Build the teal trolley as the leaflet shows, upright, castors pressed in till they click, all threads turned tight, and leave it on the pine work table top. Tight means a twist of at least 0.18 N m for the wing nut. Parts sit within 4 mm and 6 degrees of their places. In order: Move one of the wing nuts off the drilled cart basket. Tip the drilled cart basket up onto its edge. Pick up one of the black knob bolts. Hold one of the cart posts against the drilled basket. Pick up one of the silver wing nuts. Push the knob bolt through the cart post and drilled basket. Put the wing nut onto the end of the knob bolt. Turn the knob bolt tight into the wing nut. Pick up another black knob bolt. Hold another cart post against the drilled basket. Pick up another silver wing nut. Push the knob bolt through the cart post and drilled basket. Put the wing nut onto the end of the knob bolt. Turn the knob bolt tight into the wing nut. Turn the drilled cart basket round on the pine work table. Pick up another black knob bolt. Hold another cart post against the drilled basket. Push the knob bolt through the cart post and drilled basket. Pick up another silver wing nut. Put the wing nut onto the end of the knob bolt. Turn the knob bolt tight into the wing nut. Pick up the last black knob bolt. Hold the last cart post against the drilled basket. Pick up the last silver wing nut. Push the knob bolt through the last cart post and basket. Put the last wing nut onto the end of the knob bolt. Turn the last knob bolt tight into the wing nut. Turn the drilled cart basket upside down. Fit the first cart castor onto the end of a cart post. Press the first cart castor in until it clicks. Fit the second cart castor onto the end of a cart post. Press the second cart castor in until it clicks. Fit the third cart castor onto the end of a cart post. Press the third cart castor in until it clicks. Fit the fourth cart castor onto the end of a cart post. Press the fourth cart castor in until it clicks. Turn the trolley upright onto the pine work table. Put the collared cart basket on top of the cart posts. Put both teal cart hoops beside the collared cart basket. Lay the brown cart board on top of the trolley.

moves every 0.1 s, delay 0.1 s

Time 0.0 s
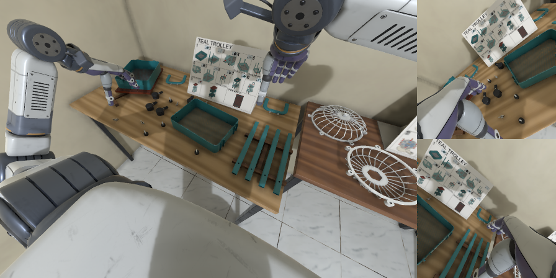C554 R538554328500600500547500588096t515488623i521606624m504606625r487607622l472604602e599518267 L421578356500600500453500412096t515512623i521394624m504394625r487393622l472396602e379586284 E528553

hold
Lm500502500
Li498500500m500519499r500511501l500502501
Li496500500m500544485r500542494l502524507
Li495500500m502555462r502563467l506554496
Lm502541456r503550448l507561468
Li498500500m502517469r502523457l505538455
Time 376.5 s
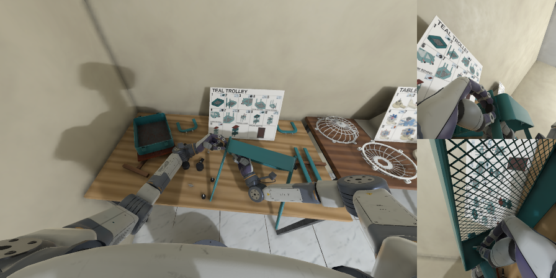C550 R528636346422455544536526590000t515539624i517552626m506545563r490543556l478541551e606598278 L518633350593500463466536413015t516469625i524439625m506439625r490457556l478458551e437628274 E505549

Rt503508498i501492497 Lt500501500i500499500m500499500
Rt503510497i502491497 L500500501491500504500t500503500i500497500m500497500
Rt503512496i502490496m500500499r500501500 L500500500478500509500t500504500i500495500m500495500
Rt503514496i502489496 L500500499469500513500t499503499i500494500m500495500r500502504l500500502e458490505
Rt503510497i501493498r500501499 L500499499464500514500i500496500r500501503l500501503
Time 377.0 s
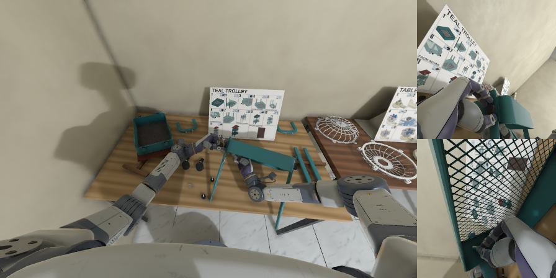C550 R528636346422455544536526590000t515538624i518550625m506545563r490543556l478541551e606598278 L518633350593500463463506407024t516474625i524435626m506435625r490457557l478458551e427626274 E505549

Rt503507498i500496499 L500500500462500515500t499500500m500498500r500502507l501502506
Rm500500501r500499501 L501500500461500516500r500500504e461460535
Rt502507498m500500502l500500501 L501500500460500516500r500500504l500500503
L499500501458500517500r500500502l500500502
L499500500455500518500r500500502l500500502
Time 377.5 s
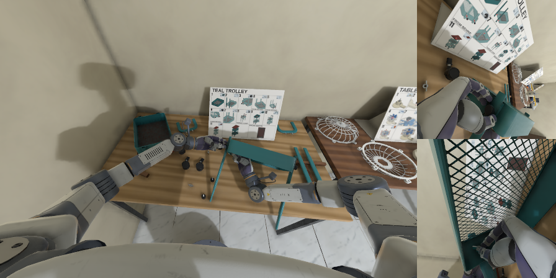C550 R528636346422455544536526590000t515538624i517552626m506545564r490542557l478541552e606598278 L518633350593499463472433431027t515474625i524433626m506433625r490459564l478460558e409606292 E505549

L499500501453500519500e509461536
L500500501452500520500r500501501
L501499501451501520500r500501501
L501499500451501520500
L502499499456501517500l500501501
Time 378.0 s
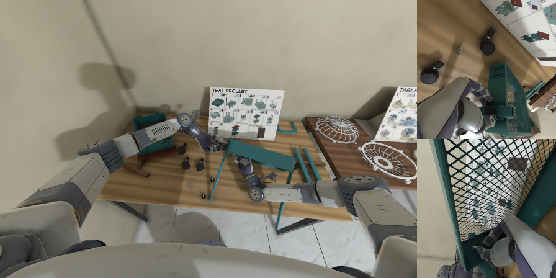C550 R528636346422455544536526590000t515538624i517552626m506545565r490542557l478541552e606598278 L517633351593500464501400503027t515474625i524433626m506433625r490460565l479460559e417592306 E505549

L502499499464501514500
L502498499478501508500
hold
L501499499498501500500
hold
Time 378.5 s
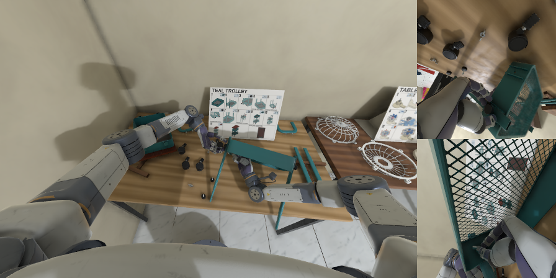C550 R528636346422455544536526590000t515538624i517552626m506545565r490542557l478541552e606598278 L518633351593501464518413545027t515474625i524433626m506433625r490460566l478461560e433588312 E505549

hold
hold
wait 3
Lt500493500i500506500m500505500
hold
L500501500t500494500i500507500m500505500
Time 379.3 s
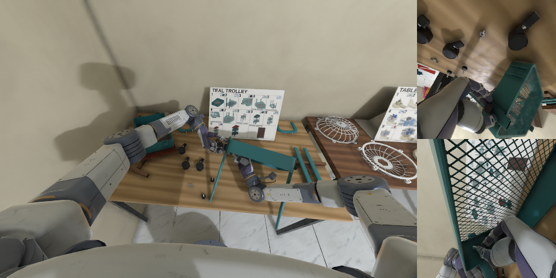C550 R528636346422455544536526590000t515538624i517552626m506545565r490542557l478541552e606598278 L518633350593500463518413545021t515471625i524435626m506435625r490460566l478461560e434588312 E505549

Lt500493500i500507500m500500499
Lt500498499i500507499m500499499
Lt501495498i500502499m500502499
Lt501491497i499503498m500505499l501499499
Lt502487497i498504498m500506499r500500497l501500497
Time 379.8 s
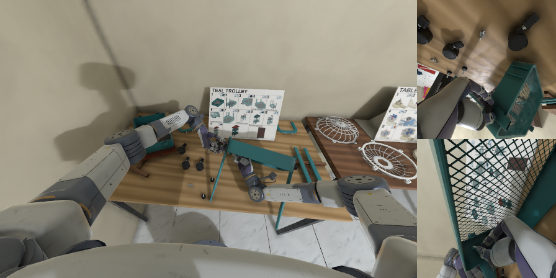C550 R528636346422455544536526590000t515538624i517552626m506545565r490542557l478541552e606598278 L518633350593500463518413545016t514469625i525441626m506436625r490460566l478461560e434588312 E505549

Ll501500497
Lt501489497r500500497l501500497
Lr500500497l501500497
L500500499
L500500499507500497500r500500497l500500498
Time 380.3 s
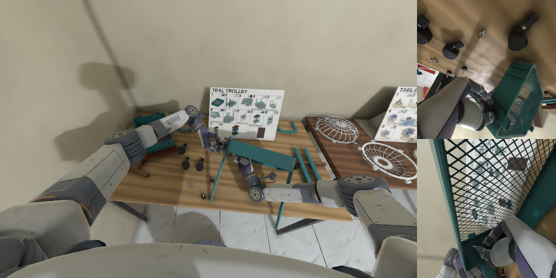C550 R528636346422455544536526590000t515538624i517552626m506545565r490542557l478541552e606598278 L518633350593500463518413545014t515468625i524441625m507437625r490460561l480461555e434588312 E505549

L500500500518500493500e475501495
L500500500531500488500r500499497l500499498
L500501499541499484500t501488497
L500500499547499481500t500489497l500499498e457517476
L500500500549500480500t499487496r499499499
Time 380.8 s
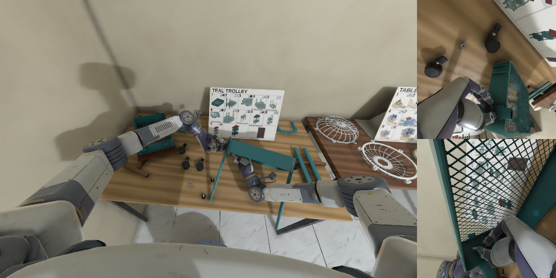C550 R528636346422455544536526590000t515539624i517552626m506545565r490542557l478541552e606598278 L518633350593500463499400496014t517468625i523441625m506438625r491459558l479460553e420591307 E505549

L500501500549500480500t498486496i499506498m500504498r499499499l500499499
L500501500547499481500m500505498
L500501500545499482500r500499499l500499499
L500501500542499483500
L501501501540499484500t497486496r500499499e523543464
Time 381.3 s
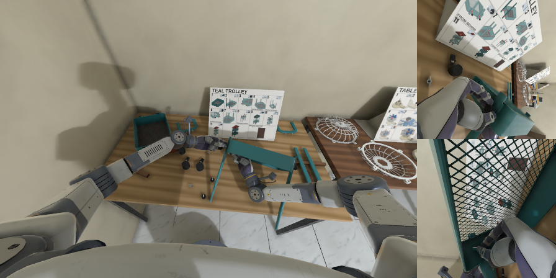C550 R528637346422455544536526590000t515539624i517553626m506545565r490542557l478541552e606598278 L518633350593500462469445422014t517468625i523441625m506438625r490458556l478459551e410608290 E505549

L501502501539499484500
L500502501539499484500
Rt503507498i501491497 L500502501537499484500
Rt504508497i502490496m500500499 L500502501533499485500
Rt504509497i502488496r500501499l501500499 L500502501525500489500t496486496i500505499
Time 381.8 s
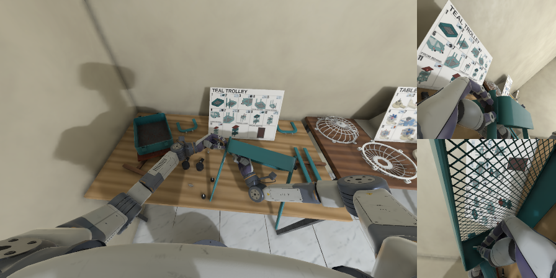C550 R528636346422455544536526590000t515540624i516553626m506545565r490542557l478541552e606598278 L518633350593501463463519409014t517469625i523441625m506439625r490457556l478458551e428626274 E505549

Rt504510497i502486495 L500502501513500494500
Rt504511496i502484494m500500499l500500499
Rr500500499 Lt494486495
hold
Lt497492498i499502499m500503499
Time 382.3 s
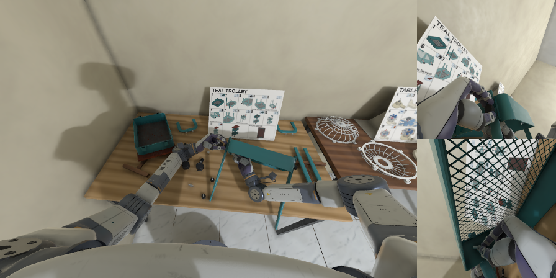C550 R528636346422455544536526590000t515540624i516553626m506545563r490543556l478541551e606598278 L518633350593500463466537414014t517468625i524442626m507438625r490457556l478458551e436628274 E505549

Lt500499500i500501500m500501500
L500501501494500502500t500502500i500498500m500498500
L501501501484501506500t500504500i500496500m500496500
Rt504510496i502487495 L500501500474501510500t499506500i500491500m500492500r500501502l500501501
Rt503506498i501492497 L500500500466500514500t498505499i499492500m500496500r500501504l500501504
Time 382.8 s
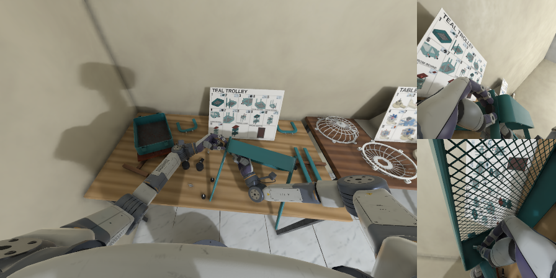C550 R528636346422455544536526590000t515540624i516552626m506545563r490543556l478541551e606598278 L518633350593500462463520409021t517472625i524438626m507435625r490457556l478458551e433627274 E505549

Rt503505498i501494498 L500500500463500515500t498502499i499495500l500501503
Rm500500501r500500501l501500501 L500499500461500516500t498499499r500501506l501501505e457466529
L501500500460500516500i500501500l500500503
Rm500500502r500499502 L499500500459499517500r500501505l500500503
L499500500459500517500r500500502
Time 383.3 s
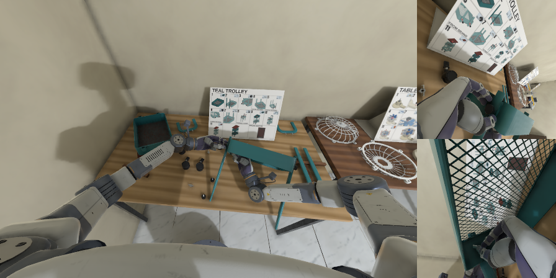C550 R528636346422455544536526590000t516538624i516552626m506545564r490543557l478541552e606598278 L518633350593499462468447422027t515474624i524432626m507432625r490459563l478460557e413614285 E505549

L499499501457500518500r500500502l500500502e501461536
L500501501456500518500
L501500501455500519500
L501499500455501518500l501501501
L501498500454501518500
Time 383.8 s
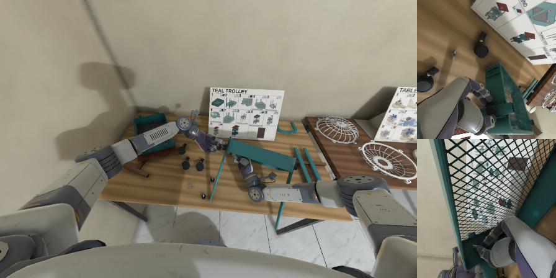C550 R528636346422455544536526590000t516538624i516552626m506545565r490542558l478541552e606598278 L518634350593500464496401489027t515474624i524433626m507432625r490460566l478460559e415596302 E505549

L502499500455501518500
L502498500461501516500e550485518
Rt501506499l500500501 L502498499468501512500
L502498499480500507500
L502499498492500502500
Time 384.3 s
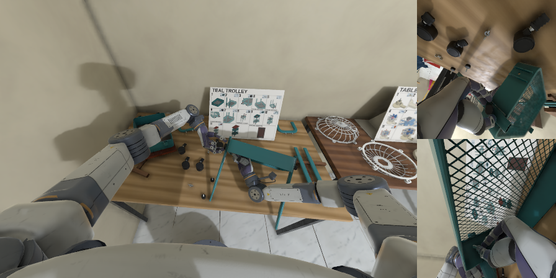C550 R528636346422455544536526590000t516538624i516552626m506545565r490542558l478541552e606598278 L517633351593501463523420555027t515474624i524433626m507432625r490460566l479461560e438587313 E505549

hold
hold
Lt500498500i500503500m500502500
Lt500496500i500506500m500505500
L501500500t500496500i500506500
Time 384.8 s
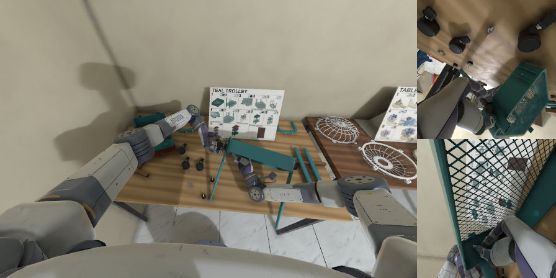C550 R528636346422455544536526590000t515538624i516552626m506545565r490542558l478541553e606597278 L518633350593500463523422558023t515473624i524436626m507434625r490460566l479461560e441587313 E505549

Lt500496500i500506500m500505500
Lt500496500i500506500m500505500
Lt500501500i500502499m500501500
Lt501496499i499503499m500502499
Lt501491497i499504498m499503498r500500497l500500498
Lt501488497i499506498m499505498l501500497
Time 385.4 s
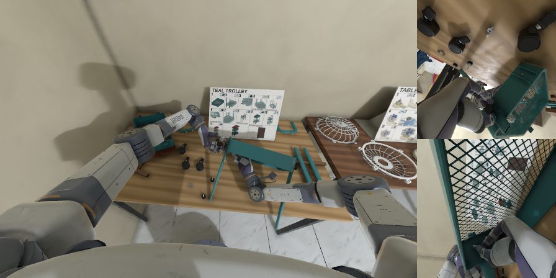C550 R528636346422455544536526590000t515539624i516552626m506545565r490542558l478541553e606597278 L518633350593500463523422558017t515471624i524440626m507438626r490460566l479461560e442587313 E505549

Lr500500497
Li499506498m500505498r500500497l501499497
Lr500500497
Lr500500497l500500498
L500500500506500498500r500500497l500500498
L500500500515500494500
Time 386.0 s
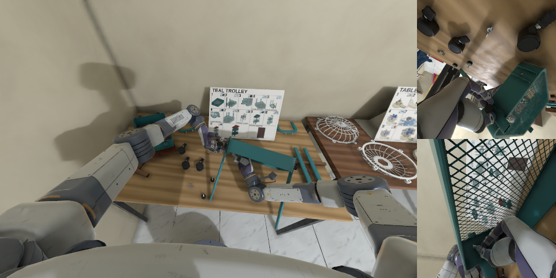C550 R528636346422455544536526590000t515539624i516552626m506545565r490542558l478541553e606597278 L518633350593500463523422558015t515469624i524441625m506439625r490460560l479460555e442587313 E505549

L499500500524500490500m500505498r500499497l500499498
L500500500532500487500
L500500500535500486500e458508486
L499500500536500486500r499499499l500499499
L499500500532500487500
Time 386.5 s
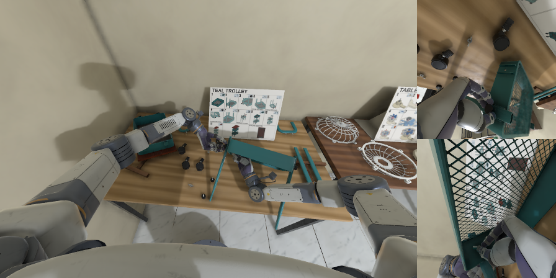C550 R528636346422455544536526590000t515539624i516553626m506545565r490542558l478541553e607597278 L518633350593500463506401515014t516469624i524441625m506439625r491459557l479459552e423591308 E505549

L500500500525499489500
L500500500516499494500t499489497r500498499
hold
L500501500501500499500
hold
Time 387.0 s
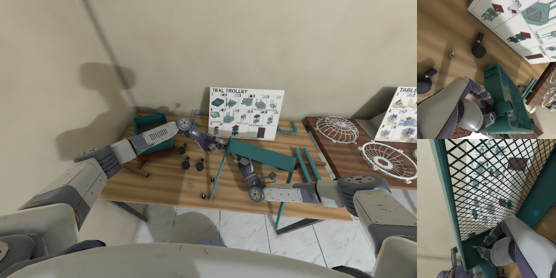C550 R528636346422455544536526590000t515539624i516553626m506545565r490542558l478541553e606597278 L518633350593501463491403476014t516469624i524441625m506439625r490457556l478458551e414596302 E505549

hold
hold
Lt498485495i498508497m500506497
Lt498484494i498509497
hold
Lt499483495m500506498
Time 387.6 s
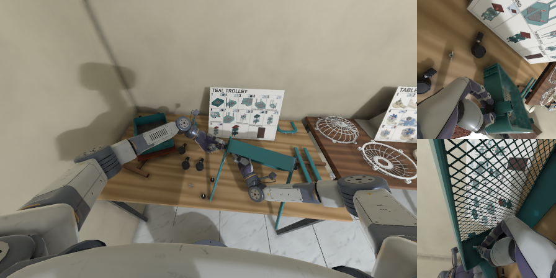C550 R528636346422455544536526590000t515539624i516553626m506545565r490542558l478541553e606597278 L518633350593500463490403476014t515469624i524441625m506439625r490457556l478458551e414596302 E505549

L499500500
L499500500502500500500
L500500500511500496500
L500501500522500491500
L499501500532500487500e488519479
L500500500538500484500
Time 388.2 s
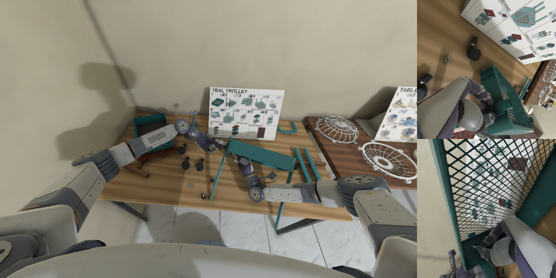C550 R528636346422455544536526590000t515539624i516553626m506545565r490542558l478541553e606597278 L518633350593500463484409461014t515469624i524442625m506439625r490457556l478458551e412599299 E505549

L500500500536500485500
L500501500529499488500
L500501500516499494500
L500501500506499498500
hold
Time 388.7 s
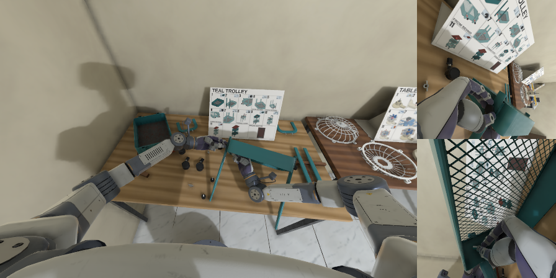C550 R528636346422455544536526590000t515539624i516553626m506545565r490542558l478541553e606598278 L518633350593500463468448421014t516469624i524441625m506440625r490457556l478458551e411612287 E505549

hold
L500501500511500495500
L500500500522501491500
L500500500531500487500t497483494
L500501500537500485500
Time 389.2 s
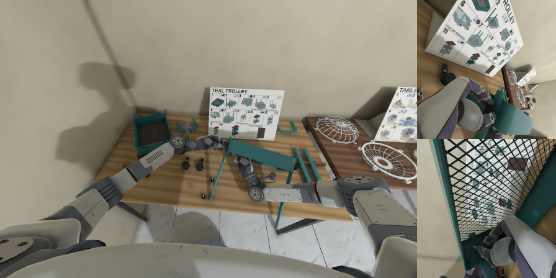C550 R528636346422455544536526590000t515539624i516553626m506545565r490542558l478541553e606598278 L518633350593500462465463414014t516469624i524441625m506440625r490457556l478458551e414617282 E505549

L500501500535499486500
L500501500529499488500
L500501500518500492500
L500501501508500496500t493484495
hold
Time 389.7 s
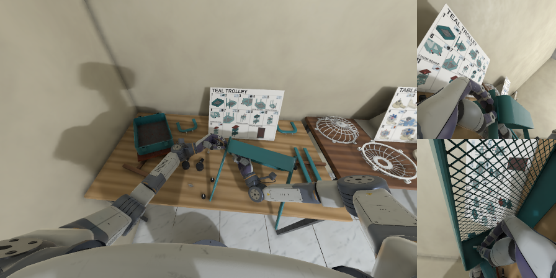C550 R528636346422455544536526590000t515539624i516553626m506545565r490542558l478541553e606598278 L518633350593500463463520409013t519469624i524441626m506441625r490457556l478458551e432628273 E505549

Lt491484495m500504498
Lt495487496i499508498
Lt496494498i499503499m500501499
Lt500501500i500499500m500499500
Lt499503500i500497500m500497500
Lt499505500i500496500m500495500
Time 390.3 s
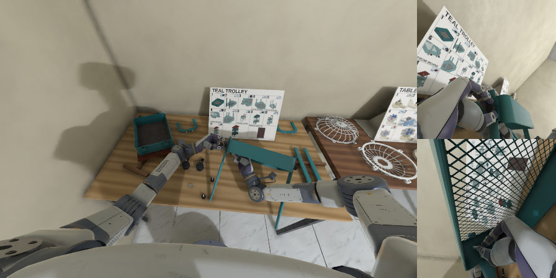C550 R528636346422455544536526590000t515539624i516553626m506545565r490542558l478541553e606598278 L518633350593500463464522409015t521470624i524440626m506440625r490457556l478458551e432628273 E505549

L501499500t497505500i500493499m500493500r500502504l500501501
Lt496503500m500495500r500501503l501503503
Lt496500500i500497500r500502507l501502505
L500500500499500500500r500500504l500501503
L500500500492500503500t498499500r500500504l500500502
